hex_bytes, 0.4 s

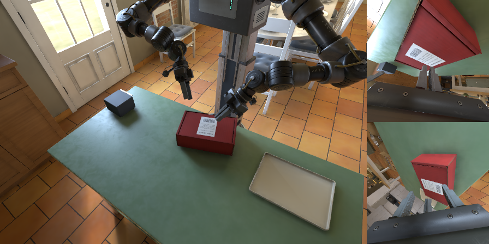R -10 535 682, 20 71 -68, 21 64 74, 70. L 115 572 580, -66 74 -11, 16 0 -99, 6. Camera 1509, -4 71 70, 100 6 0

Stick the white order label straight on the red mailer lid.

8008008008008008005DD9A884F4C97FB7FC807621
